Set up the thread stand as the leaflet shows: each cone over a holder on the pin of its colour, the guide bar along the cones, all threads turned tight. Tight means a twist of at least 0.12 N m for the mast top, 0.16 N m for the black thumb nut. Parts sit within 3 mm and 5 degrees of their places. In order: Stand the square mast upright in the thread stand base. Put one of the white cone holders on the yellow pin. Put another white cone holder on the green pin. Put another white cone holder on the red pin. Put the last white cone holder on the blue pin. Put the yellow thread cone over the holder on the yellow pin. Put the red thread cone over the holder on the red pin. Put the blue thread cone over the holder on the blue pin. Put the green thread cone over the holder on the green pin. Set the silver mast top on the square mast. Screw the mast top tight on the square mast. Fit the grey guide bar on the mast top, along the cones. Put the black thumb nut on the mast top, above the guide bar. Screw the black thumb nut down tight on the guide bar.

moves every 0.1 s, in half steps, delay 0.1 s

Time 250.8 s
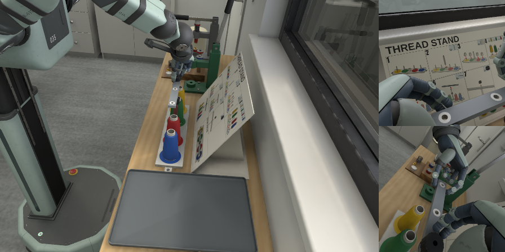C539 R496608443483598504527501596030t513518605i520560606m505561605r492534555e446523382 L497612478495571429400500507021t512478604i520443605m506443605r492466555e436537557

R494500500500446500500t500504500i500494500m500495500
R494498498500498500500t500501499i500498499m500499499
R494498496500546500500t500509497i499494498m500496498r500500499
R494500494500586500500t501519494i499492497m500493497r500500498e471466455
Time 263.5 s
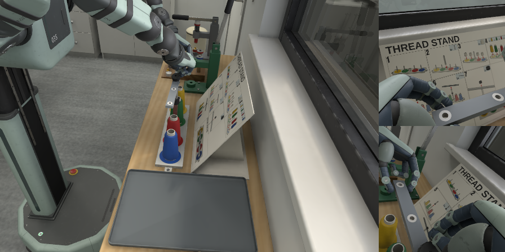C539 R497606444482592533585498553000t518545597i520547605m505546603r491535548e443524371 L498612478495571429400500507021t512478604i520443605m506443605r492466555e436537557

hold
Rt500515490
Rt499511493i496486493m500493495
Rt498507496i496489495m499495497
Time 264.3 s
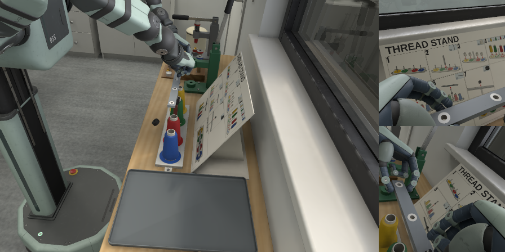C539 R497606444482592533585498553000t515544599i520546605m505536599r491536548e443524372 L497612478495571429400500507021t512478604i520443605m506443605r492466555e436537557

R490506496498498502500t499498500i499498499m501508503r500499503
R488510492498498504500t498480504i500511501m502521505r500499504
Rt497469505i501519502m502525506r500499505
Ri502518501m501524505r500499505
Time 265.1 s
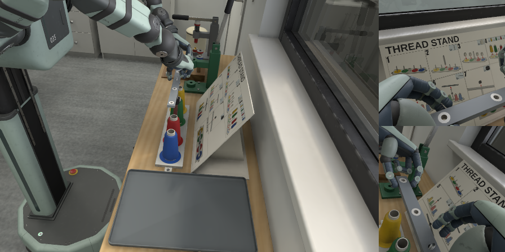C539 R496608443479592532584500554039t512514604i521565606m505566606r491534555e443524372 L497612478495571429400500507021t512478604i520443605m506443605r492466555e436537557

Rt501501501m500499500
Ri500499500
hold
hold
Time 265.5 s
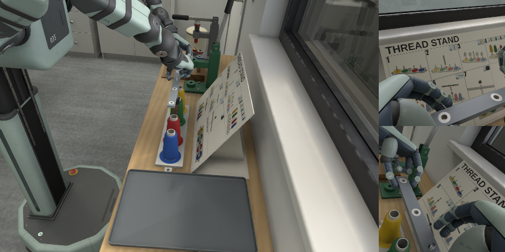C539 R496608443479592532584500554038t512514604i520565605m505565605r491534555e443524372 L497612478495571429400500507021t512478604i520443605m506443605r492466555e436537557

hold
hold
hold
R498496498500478500500
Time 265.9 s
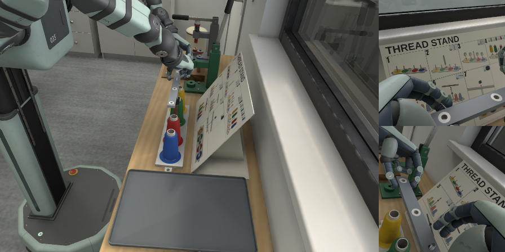C539 R496608443479592532584500554037t513514605i520564605m505565605r491534555e443524372 L497612478495571429400500507021t512478604i520443605m506443605r492466555e436537557

R500494500500452498500
R502496502500424498500
R504498502500408498500t500501500i500499500m500499500
R502500502500418500500t500505499i499497499m500498499
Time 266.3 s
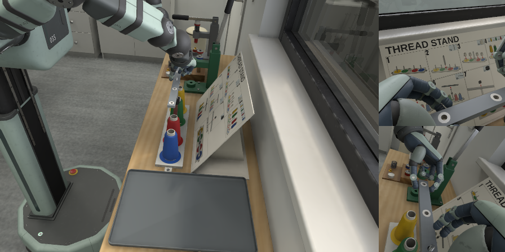C539 R496607443469593521555499584037t513514605i520564605m505565605r491534555e446527374 L497612478495571429400500507021t512478604i520443605m506443605r492466555e436537557

R498500502500438500500t500501500i500499500m500499500
R494498500500466500500
hold
hold
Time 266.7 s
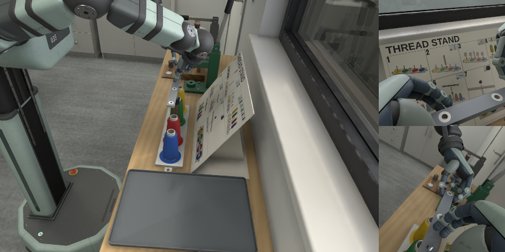C539 R496607443463593508520500598035t513516605i520563605m505563605r491534555e452534382 L497612478495571429400500507021t512478604i520443605m506443605r492466555e436537557

R496498498500500500500
hold
Rt500502500i500498500m500498500
R498502498t500505500i500495500m500495500
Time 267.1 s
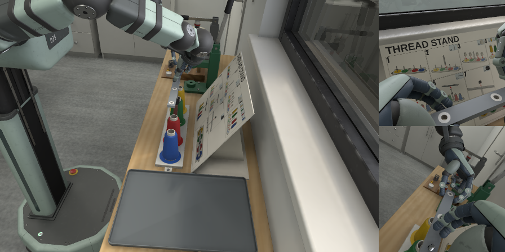C539 R496607443463593508519500598035t513515605i520563605m505563605r491534555e452534383 L497612478495571429400500507021t512478604i520443605m506443605r492466555e436537557

R496504498t500505500i500495500
R496504498500502500500t500505500i500494500m500495500
Rt500505500i500494500m500495500
Rt500505500i500494500m500495500
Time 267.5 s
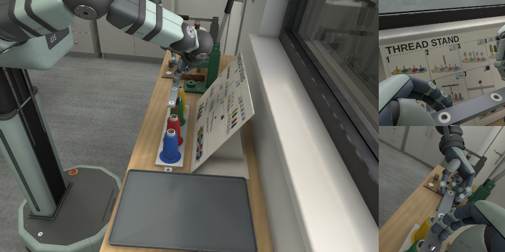C539 R496608443463593508520500598024t513521605i520557605m505558605r491534555e453535383 L497612478495571429400500507021t512478604i520443605m506443605r492466555e436537557

R498498500500504500500t500505500i500494500m500495500
R498498498500518500500t500505500i500494500m500495500
R496498496500534500500t500505500i500495500m500495500
R494498496500554500500t500505500m500495500
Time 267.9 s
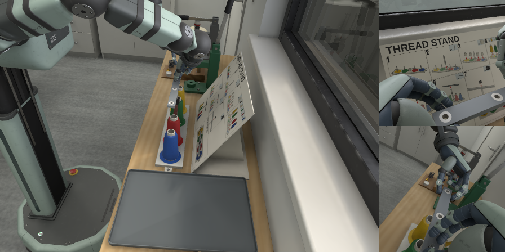C539 R496608444464593511529500596012t513526605i520550606m505552605r491534555e452534381 L497612478495571429400500507021t512478604i520443605m506443605r492466555e436537557

R494498496500566500500t500505498i499496499m500498499
R496498494500560500500t502519492i498490496m499491496r500500499
R496498496500544500500t504530485i497484493m499486493r500500497
R498498498500522500500t499496502i500502501m500501501r500500501
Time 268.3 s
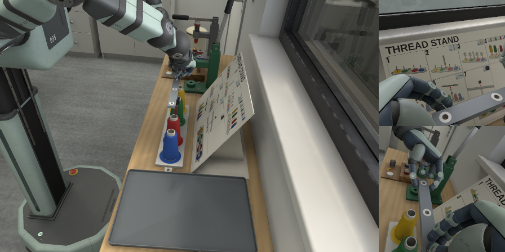C539 R496608443472593525566500575000t513537602i520543604m505546603r491534555e446527374 L497611478495571429400500507021t512478604i520443605m506443605r492466555e436537557

Rt500499500i498500500m501499500r500500501
Rt502511494i496497498m500493496r500500499
Rt500494502i500503501m501501501r500500501
Ri500504501
hold
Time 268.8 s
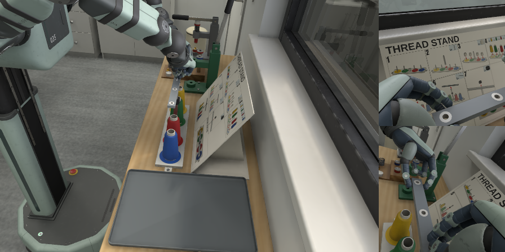C539 R496608443473593527571500571000t513538602i520543604m505545604r491534554e445526373 L497612478495571429400500507021t512478604i520443605m506443605r492466555e436537557

R496502500500510498500t500495502m500501501
R496500500500526498500
R496496498500532500500t500499500e492494492
R496498498500520500500t500501500
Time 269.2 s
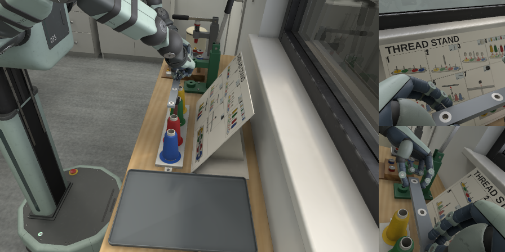C539 R496608443476593529577500564003t513531605i519547605m505547605r491534556e444525373 L497612478495571429400500507021t512478604i520443605m506443605r492466555e436537557

Rt500501500
hold
Rt500497500i500502500m500503500
Rt500494500i500506500m500506500
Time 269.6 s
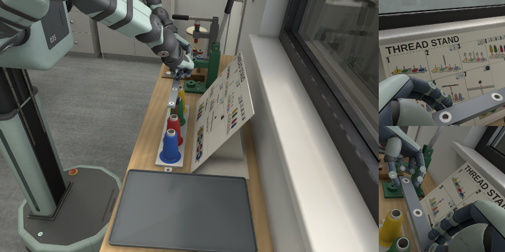C539 R496608443479593531582500557003t513531605i519547605m505547605r491534556e444524372 L497612478495571429400500507021t512478604i520443605m506443605r492466555e436537557

Rt500490500i500509500m500510500
Rt500489500i500511500m500511500
Rt500488500i500512500m500512500
Rt500491500
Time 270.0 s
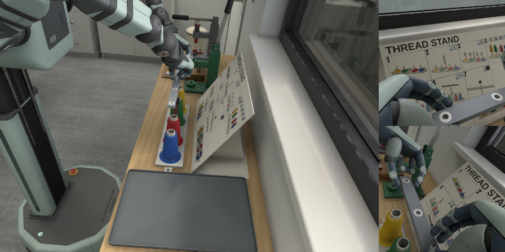C539 R496608443479593531582500557020t513523605i519556605m505556605r491534556e444524372 L497612478495571429400500507021t512478604i520443605m506443605r492466555e436537557

hold
hold
hold
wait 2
R498498498
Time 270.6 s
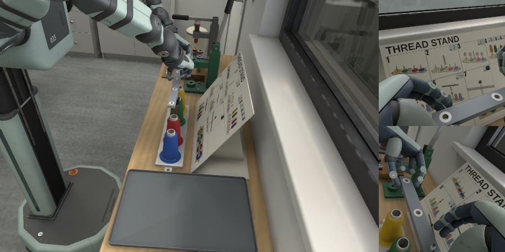C539 R496608443479593531582500557037t513514605i519564605m505564605r491534556e444524372 L497612478495571429400500507021t512478604i520443605m506443605r492466555e436537557

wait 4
R498496498500480500500
R500494498500454500500
R504494500500428500500
R504498502500412500500t500501500i500499500m500499500
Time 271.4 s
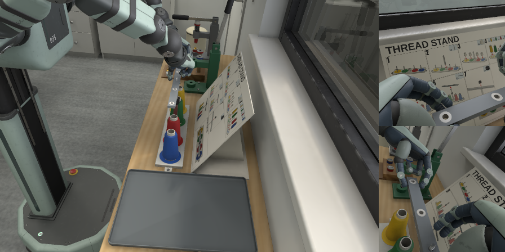C539 R496607443474593527572500570037t513514605i519564605m505564605r491534556e445526373 L497612478495571429400500507021t512478604i520443605m506443605r492466555e436537557

R500500502500420500500
R496500502500442500500
R494498500500468500500
hold
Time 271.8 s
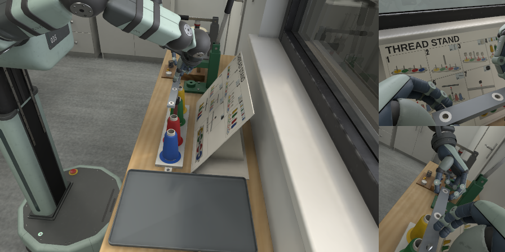C539 R496607443464593509524500597035t513515605i519563605m505564605r491534556e452533382 L498612478495571429400500507021t512478604i520443605m506443605r492466555e436537557

hold
hold
R498488498500502500500 Lt500503500i500498500m500498500
R492478498500506500500 Lt500506500i500495500m500494500
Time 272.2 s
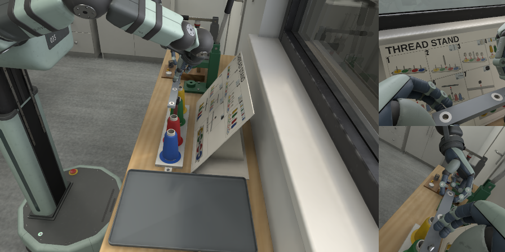C539 R496607443463593507519500598035t513515605i519563605m505563605r491534556e452534383 L497612478495571429400500507021t512478604i520443605m506443605r492466555e436537557

R468482491500516498500 Lt500509500i500491500m499491500
R446496485498526498500t500498500i500502500m500502500 Lt501509500i500491500m499491500
R432516477498540498500
R431534472496554498500 L496494498m500497500
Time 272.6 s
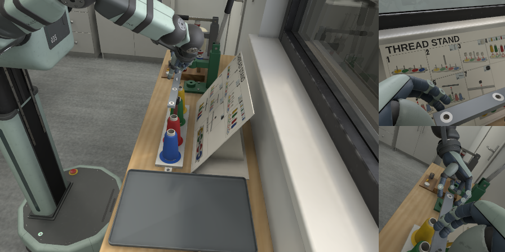C539 R490605442465593510530501595036t513515605i519563605m505564605r491534556e447527378 L497612478495571429400500507037t512485604i520435605m505435605r492466555e436537557

R441542473496560498500 L498486504t500502500
R455544475496560498500e475494459 L496478514502500500500
R468544477496560498500 L487478532504498500500
R474544477496560498500 L477486550508496500500t500498500i500502500m500502500
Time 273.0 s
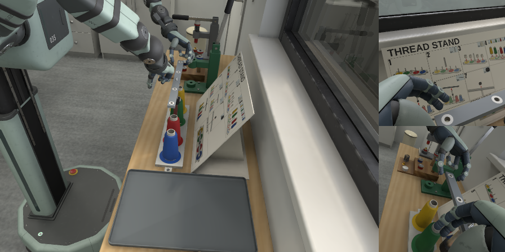C539 R478613437473594521567502574039t513514605i519565605m505565605r491534556e439522367 L497609479495571430400500507043t513489604i520433605m505433605r492466555e434536558

R480544478496560498500 L467514563512494500500t500495500
R486546478496560498500 L458546569518490500500t500489499i499505500m500505499r500500499
R490548478496560498500 L459574567524486501500t500498500i500501500m500501500r500500501
R493552476496562498500 L463592559528486501500t500502500r500500501
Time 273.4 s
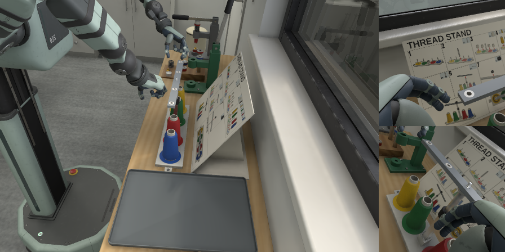C539 R475623432486595528593503538039t513513605i519565605m505565605r491534556e440523367 L491612492498577436400499502037t513485604i520435605m505435605r492466555e424537565

R495560472494562498500 L467600551528486501500m500498501r500500501
R493568470494560498500 L469598547524488501500
R487570470496554498500 L471586543518490500500t500502500
R483568472498546498500e542566587 L475570537512494500500
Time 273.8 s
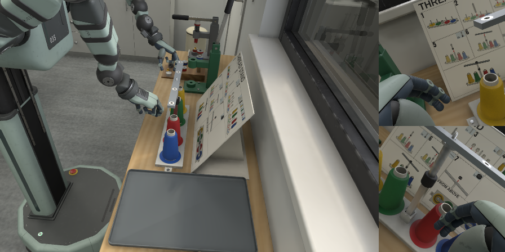C539 R474636426500596527600502493039t513513605i519565605m505565605r491534556e449528383 L484633504504588452400500491039t513486604i520435605m505435605r492466556e424544567

R482552478500530498500e529558559 L481546524508496500500
R486532484500516498500e515538540 L488526514
R492514490500508498500e508520520 L494510504
R496504496
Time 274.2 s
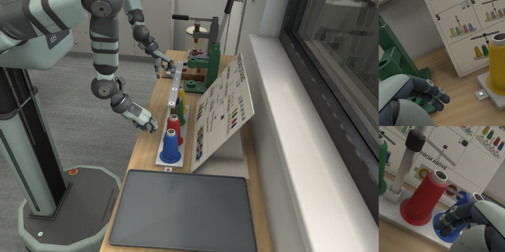C539 R471647422508596525595500470039t513513605i519565605m505565605r491534556e456539397 L480645511505591458401500488040t513487604i520435605m505434606r492466556e425551569

hold
hold
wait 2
L498496496
hold
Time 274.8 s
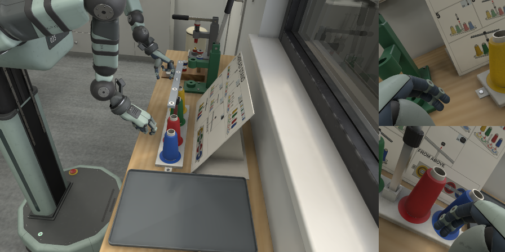C539 R471648421508596525595500469039t513513605i519565605m505565605r491534556e456540398 L480645511505591458401500488040t513487604i520435605m505434606r492466556e425551569

hold
hold
E507501
E526504
E556508
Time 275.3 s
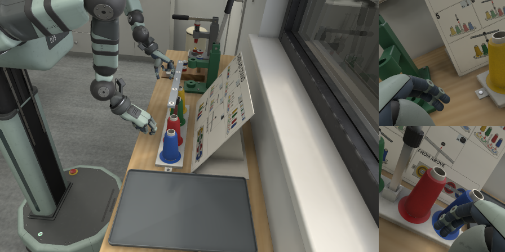C539 R471648421508596525595500469039t513513605i519565605m505565605r491534556e456540398 L480645511505591458401500488040t513487604i520435605m505434606r492466556e425551569

E589512
E618516
E639519
E651521
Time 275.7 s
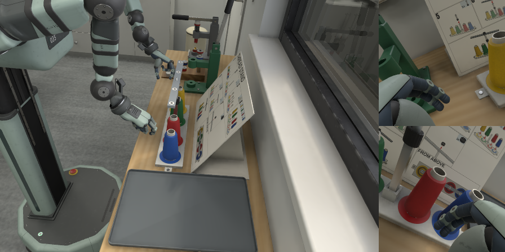C539 R471648421508596525595500469039t513513605i519565605m505565605r491534556e456540398 L480645511505591458401500488040t513487604i520435605m505434606r492466556e425551569

E653521
E644519
E624517
E596513
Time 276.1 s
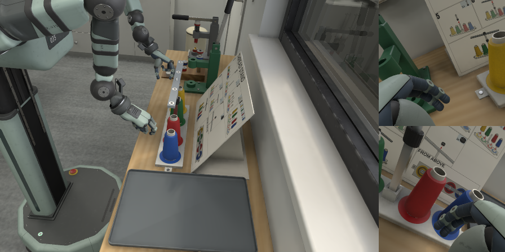C539 R471648421508596525595500469039t513513605i519565605m505565605r491534556e456540398 L480645511505591458401500488040t513487604i520435605m505434606r492466556e425551569

E561508
hold
hold
hold
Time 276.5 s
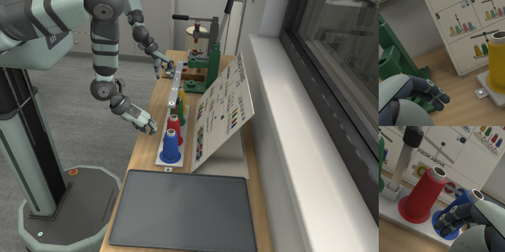C539 R471648421508596525595500469039t513513605i519565605m505565605r491534556e456540398 L480645511505591458401500488040t513487604i520435605m505434606r492466556e425551569

hold
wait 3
E491499
E469496
E438492
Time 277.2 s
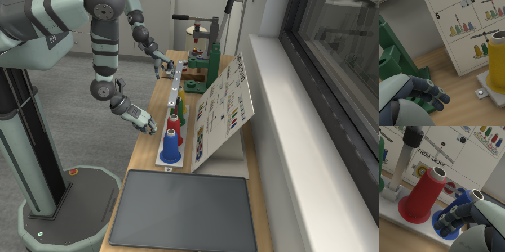C539 R471648421508596525595500469039t513513605i519565605m505565605r491534556e456540398 L480645511505591458401500488040t513487604i520435605m505434606r492466556e425551569

E405487
E377483
E357481
E347479
